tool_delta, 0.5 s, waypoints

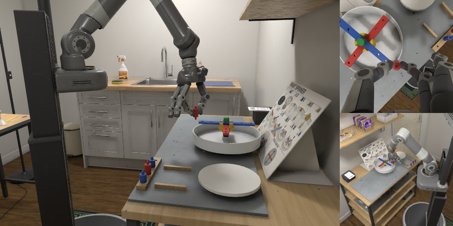R 98 247 987, 11 97 -23, -89 0 -46, 14, tips 0 -19 175, 30 99 175, 0 18 177, -30 95 176. Base. Camera 416, 0 25 97, 100 2 0

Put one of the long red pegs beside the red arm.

R449324483493500526486t500520491i500500500m500469484r500500500 B500500500
